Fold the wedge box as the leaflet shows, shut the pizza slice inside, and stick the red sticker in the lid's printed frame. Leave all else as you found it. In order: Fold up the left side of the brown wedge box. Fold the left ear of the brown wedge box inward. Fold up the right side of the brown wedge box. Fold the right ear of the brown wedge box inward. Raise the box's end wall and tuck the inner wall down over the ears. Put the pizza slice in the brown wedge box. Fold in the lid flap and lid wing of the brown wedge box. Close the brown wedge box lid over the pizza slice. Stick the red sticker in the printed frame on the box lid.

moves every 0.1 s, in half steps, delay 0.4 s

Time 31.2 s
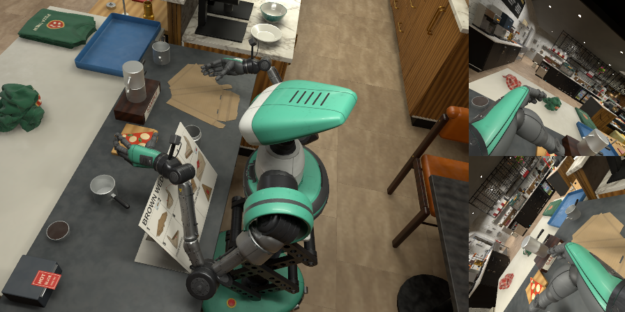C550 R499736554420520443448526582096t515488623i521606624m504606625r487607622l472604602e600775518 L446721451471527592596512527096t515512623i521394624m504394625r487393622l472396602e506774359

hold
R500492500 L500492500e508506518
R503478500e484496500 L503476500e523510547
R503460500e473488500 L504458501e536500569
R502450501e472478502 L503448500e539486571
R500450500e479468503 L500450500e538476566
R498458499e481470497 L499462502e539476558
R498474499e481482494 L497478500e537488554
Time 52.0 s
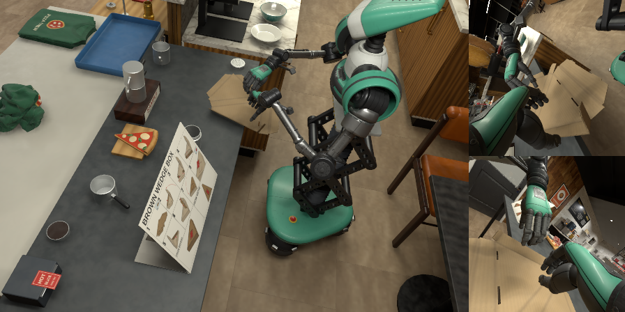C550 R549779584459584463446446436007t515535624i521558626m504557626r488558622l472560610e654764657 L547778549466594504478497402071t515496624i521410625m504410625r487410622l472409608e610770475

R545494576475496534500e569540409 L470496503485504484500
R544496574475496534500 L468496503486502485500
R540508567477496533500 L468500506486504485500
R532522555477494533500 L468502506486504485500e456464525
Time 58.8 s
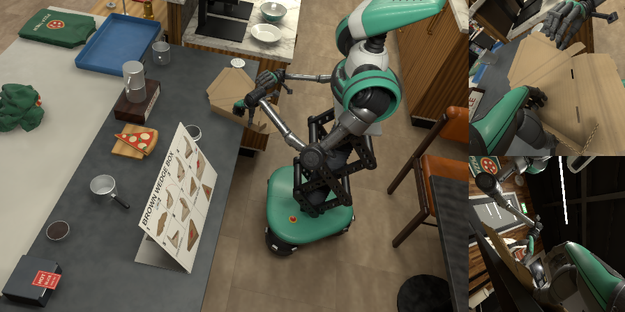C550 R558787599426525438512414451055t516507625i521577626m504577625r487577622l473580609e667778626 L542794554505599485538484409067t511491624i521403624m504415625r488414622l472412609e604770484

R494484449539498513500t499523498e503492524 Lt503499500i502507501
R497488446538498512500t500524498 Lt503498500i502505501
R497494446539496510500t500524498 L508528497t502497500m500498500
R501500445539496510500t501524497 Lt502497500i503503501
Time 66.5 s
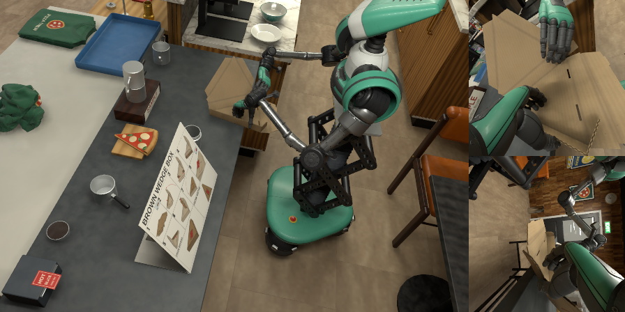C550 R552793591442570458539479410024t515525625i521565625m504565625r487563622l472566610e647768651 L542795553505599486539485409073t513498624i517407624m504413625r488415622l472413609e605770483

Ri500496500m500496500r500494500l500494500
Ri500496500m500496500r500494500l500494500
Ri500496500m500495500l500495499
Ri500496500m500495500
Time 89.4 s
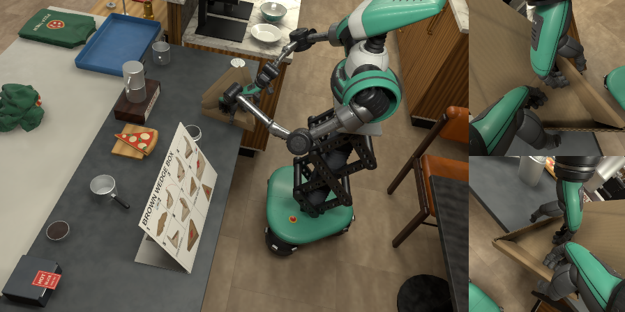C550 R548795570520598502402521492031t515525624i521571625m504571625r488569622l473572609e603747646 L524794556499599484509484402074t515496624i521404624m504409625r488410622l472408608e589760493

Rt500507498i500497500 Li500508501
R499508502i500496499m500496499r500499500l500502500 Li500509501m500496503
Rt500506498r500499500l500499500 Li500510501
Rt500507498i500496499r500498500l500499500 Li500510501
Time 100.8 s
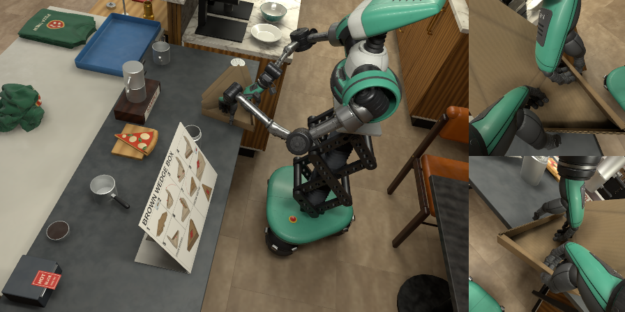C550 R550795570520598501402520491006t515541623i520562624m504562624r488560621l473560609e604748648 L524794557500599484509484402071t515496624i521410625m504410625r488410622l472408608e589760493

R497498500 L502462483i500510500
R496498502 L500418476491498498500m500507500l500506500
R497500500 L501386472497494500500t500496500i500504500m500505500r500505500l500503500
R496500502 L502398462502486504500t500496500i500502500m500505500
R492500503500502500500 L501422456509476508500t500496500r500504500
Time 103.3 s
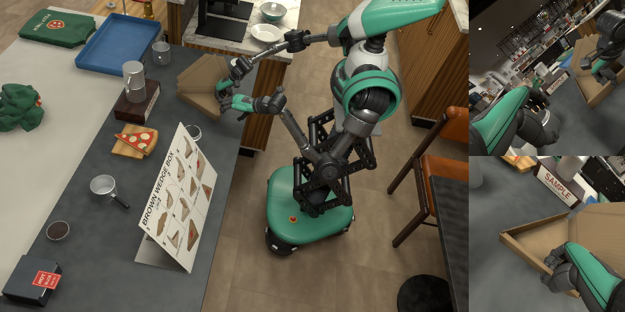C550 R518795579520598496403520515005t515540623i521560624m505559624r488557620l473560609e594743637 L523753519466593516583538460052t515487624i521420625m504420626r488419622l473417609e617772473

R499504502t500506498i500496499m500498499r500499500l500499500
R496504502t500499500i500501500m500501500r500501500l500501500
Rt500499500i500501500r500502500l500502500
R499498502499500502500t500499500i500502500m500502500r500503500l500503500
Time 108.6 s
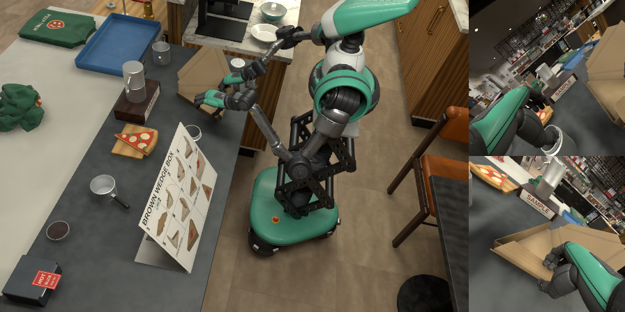C550 R520786578493600501404493526027t515526625i521569625m504568625r488567621l472570609e586747648 L497753522467593518581537455052t515487624i521420625m504420626r488419622l473417609e587772471

hold
hold
hold
Ri500497500
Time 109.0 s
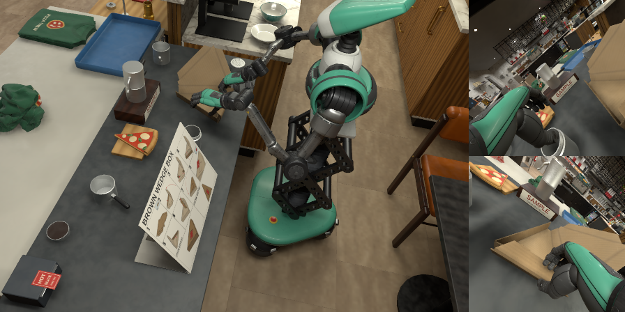C550 R520786578493600500404493526027t515526625i521570625m504568625r488567621l472570609e585747649 L494753523467593518581537455052t515487624i521420625m504420626r488419622l473417609e585772471

hold
hold
R500500500500500500500i500496500
Re515528489
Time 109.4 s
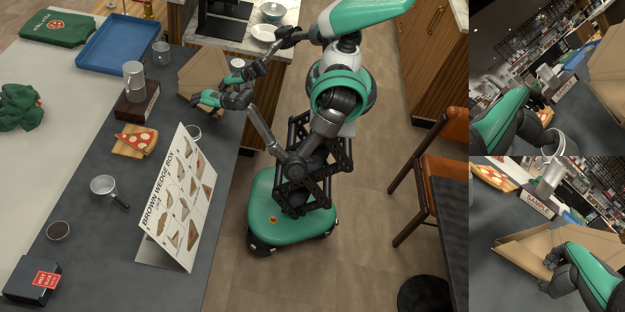C550 R521786578493600500404493526027t515526625i521570626m504568625r488567621l472570609e585747649 L494753523467593518581537455052t515487624i521420625m504420626r488419622l473417609e585772471

Re528550477
Re533562468
Ri500501500e535558464
R500506500i500502500e536558459
Re538554456
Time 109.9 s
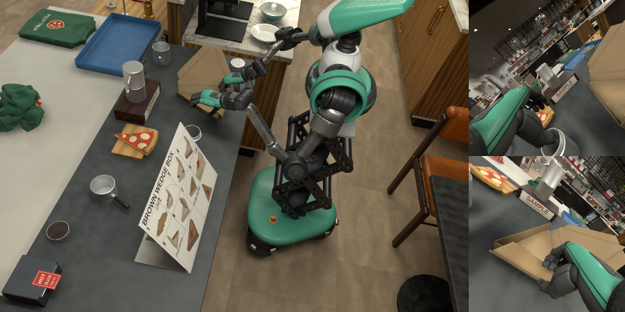C550 R521785578492600500404492526025t515526625i521566625m504568625r488567621l472570609e588752647 L494753523467593518581537455052t515487624i521420625m504420626r488419622l473417609e585772471

R502500501t500496500i500507500m500504500r500504501l500504500e534550455 L500502503498502499500t500504500i500496500m500496500r500496500l500497500
R503486503504498498500t500491500i501514500m500510500r500510501l500509500e520532465 L498506511496510499500t500509500i500491500m500491500r500491500l500494500
R505474504507492498500t500486500i500522500m500515500r500512501l501511500e503510484 L497510519493518499500r500491500
R508472507514482499500t500483500i500526499m500517500r500513500l500517500 L496510523491522498500
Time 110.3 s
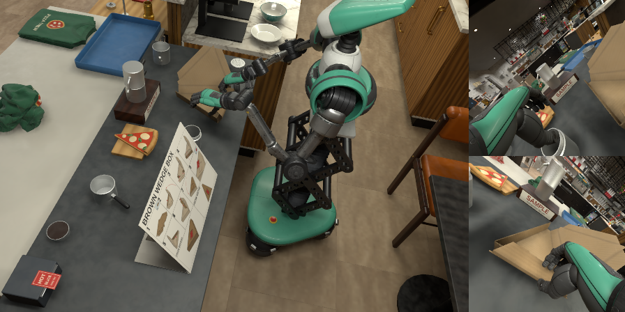C550 R521785578492600500404492526025t515526625i521566625m504568625r488567621l472570609e595763640 L494753523467593518581537455052t515487624i521420625m504420626r488419622l473417609e585772471

R513480509521474500500t500481500i500518500m500517500r500515500l500515499 L497512524490524496500l500497499
R518486510524470500500t500481500i500512500m500517500r500518500l500514496 L497512524490524496500
R519490512524468500500t500482499i500510500m500517500r500522499l501510496 L496512523491522498500
R520494510525468498500t500486498i500508499m500514500r500514499l499512494 L496510523491522498500
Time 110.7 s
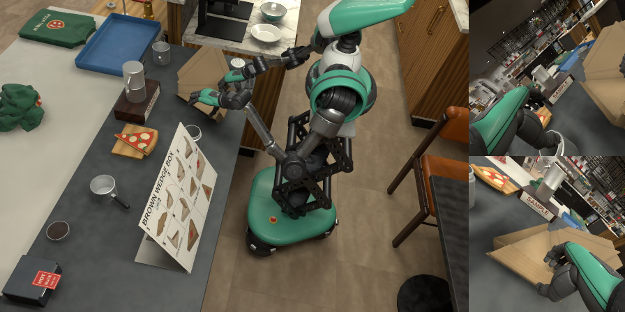C550 R522781579493600504402492520056t515514625i521588625m504582625r488579622l473583610e597766636 L494755526470594517576534445069t515495624i521411626m504411626r488410622l472411609e582771471

R519494509525470498500r500509499l499508496 L497510524491522498500
R518496510524470500500t500497499r500504500l499505497 L497510524491522498500
R518496510524468500500 L497512524493522496500
R519496512524468500500 L499512523493522496500
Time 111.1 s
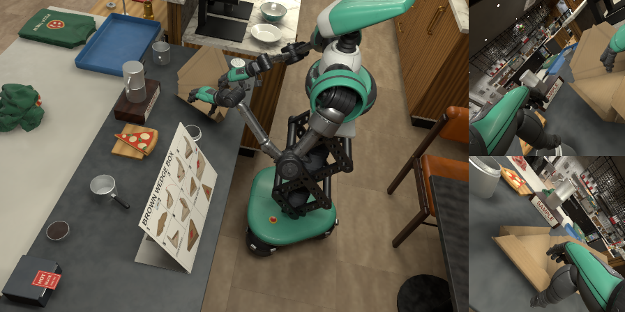C550 R525779582490598520401490497096t515491624i521604625m504603625r488603622l473599605e597763642 L493757531475596515567528431070t515496624i521411625m504411626r488410622l472408608e578768470

R519496512523468501500l500499501 L499512523491522498500
R519500514522468506500 L497512524491522498500
R518500516520466507500l500499501 L497512524490524496500
R515502516517466507500l500501500 L497510524490524496500
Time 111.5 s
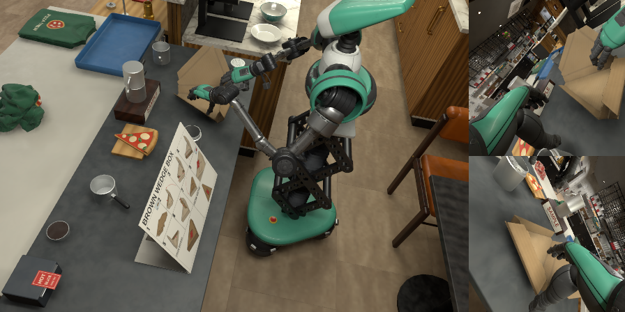C550 R528778584484593533404492474096t515488623i521606624m504606625r488607622l472604602e597759647 L493760535479597513556522420070t515496624i521411625m504411626r488410622l472408608e573766471

R514502518516466509500 L496510523491522498500
R513504519514466512500 L497512524491522498500
R513506519511464512500 L497512524491522498500
R511508521509464514500 L497510524491522498500
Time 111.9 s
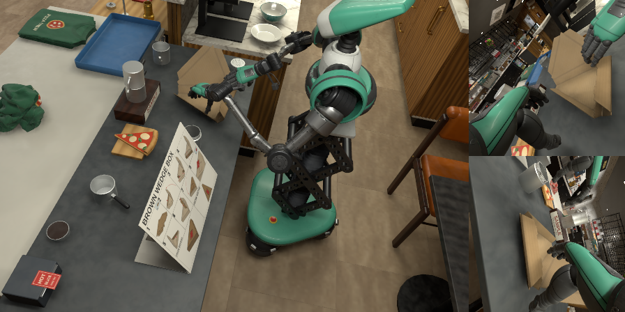C550 R531777587471586541413494452096t515488623i521606624m504606625r488607622l472603603e602754655 L492762540483598508542515411070t515496624i521411625m504411626r488410622l472408608e567763474

R508508521508464515500 L497510524491522498500
R507510522505464515500 L497512524491522498500
R507510522504464517500 L497512524491522498500
R507510522504464517500 L497512524490522496500
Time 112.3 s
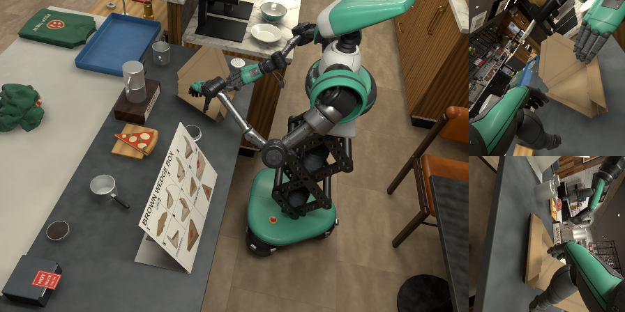C550 R533778591454580539428492432096t515488623i521606624m504606625r488607622l472603603e611746665 L492765545485599505528509405070t515496624i521411625m504411626r488410622l472408608e563760477

R507510522504464517500 L497510524490522496500
R506510524502464515500 L497512524491522498500
R504510522502464515500 L497512524491522498500
R503510521502464515500 L497512524491522498500
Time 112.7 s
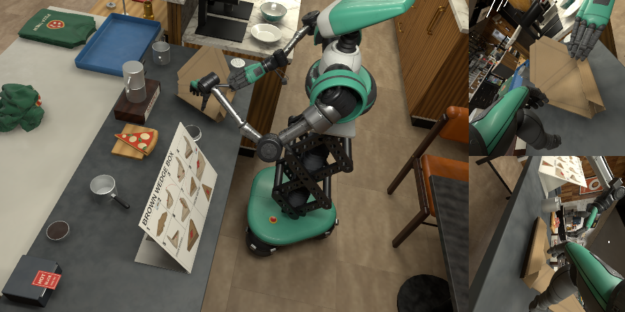C550 R534780595437572528448487416096t515488623i521606624m504606625r488607622l472603603e622735673 L491767550488599500513502401070t515496624i521411625m504411626r488410622l472408608e558757481

R501510523504464517500 L497512524491524498500
R501510523502462515500 L499514523491524498500
R501512520504462514500 L499514523491522498500
R498514520505462512500 L500516524491522498500
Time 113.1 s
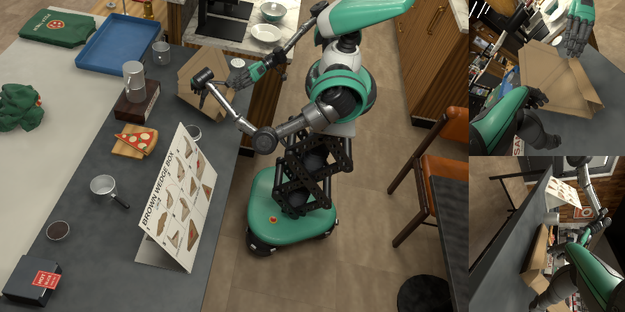C550 R534782599424564512472485405096t515488623i521606624m504606625r488607622l472603603e629725676 L491770554490599495498495400070t515496624i521411625m504411626r488410622l472408608e553753487

R494512519505464510500 L500518524491522498500e483476525
R490510518505462510500 L501524523490522496500e481472518
R484508515505462510500 L503530521490522496500e483470517
R481508513503462508500 L504534520493522496500e486474519
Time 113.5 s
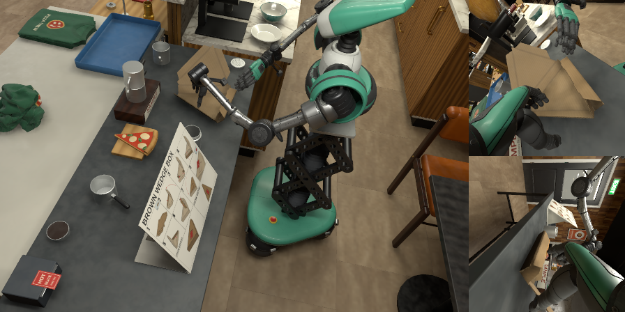C550 R534784602417555493499486401096t515488623i521606624m504606625r488607622l472603603e633724676 L490773559490599491482489402070t515496624i521411625m504411626r488410622l472408608e550749493

R478508510503462505500 L504536520493522496500
R478510510505460504500 L505540518491522498500
R479508508506466502500 L505536518493518499500
R488504505503480500500 L503522508496510499500
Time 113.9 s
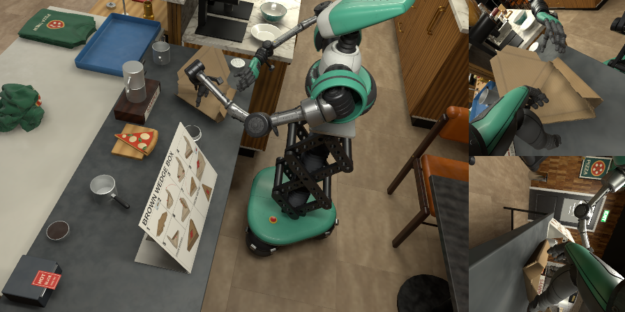C550 R531785605418550472526490404096t515488623i521606624m504606625r488607622l472603603e631728675 L491779563491598485466483407070t515496624i521411625m504411626r488410622l472408608e546743497

R497502500501492498500
L501498498
R501498498
hold
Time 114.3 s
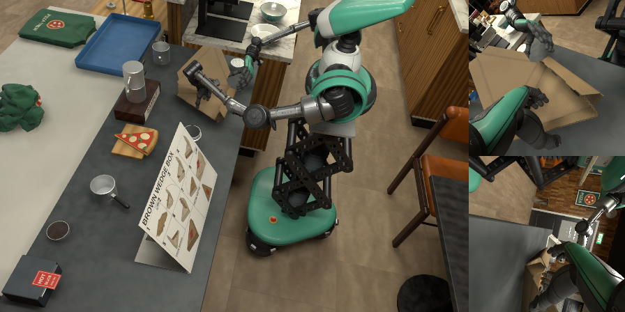C550 R528787606425550456547493412096t515488623i521606624m504606625r488607622l472603603e625735673 L492785566490598481455479413070t515496624i521411625m504411626r488410622l472408608e546741503

hold
hold
R501496498
hold
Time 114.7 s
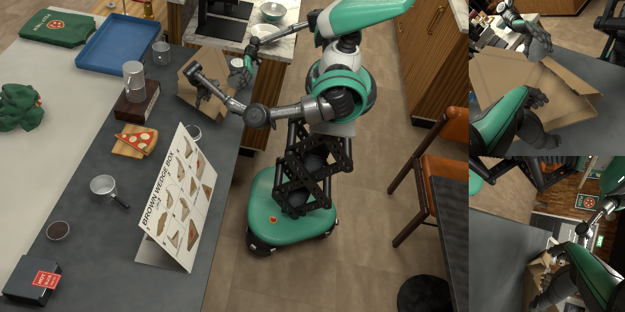C550 R528787606426550455548493412096t515488623i521606624m504606625r488607622l472603603e624735673 L492785566491598481455479413070t515496624i521411625m504411626r488410622l472408608e546741503

hold
hold
hold
hold
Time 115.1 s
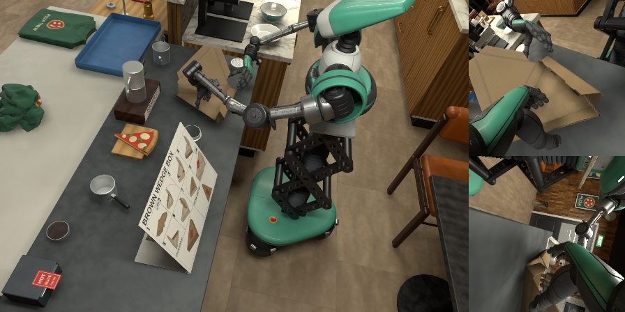C550 R528787606426550455548493412096t515488623i521606624m504606625r488607622l472603603e624735673 L492785566491598481455479413070t515496624i521411625m504411626r488410622l472408608e546741503

hold
L499516502500502500500
L497534503
L499544504
L499540504
L500526503
hold
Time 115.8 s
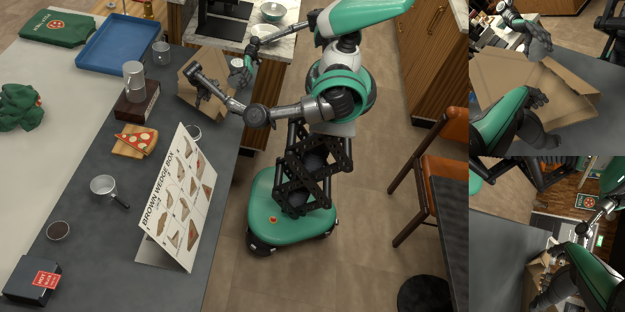C550 R528787606426550455548493412096t515488623i521606624m504606625r488607622l472603603e624735673 L491787566491598481454479413070t515496624i521411625m504411626r488410622l472408608e546741504

hold
Lm500499500
hold
hold
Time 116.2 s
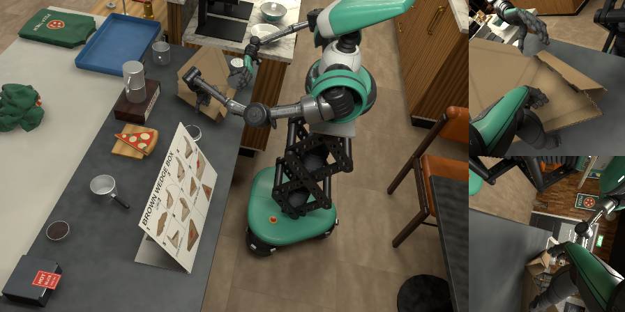C550 R528787606426550455548493412096t515488623i521606624m504606625r488607622l472603603e624735673 L491794567491598481454479414070t515496624i521411625m504411625r488410622l472408608e547742505

L501504498
L500510497
L498516496
L498520496
L498522496m500498500
L497522495i499499500
L501524493496490502500i499498500
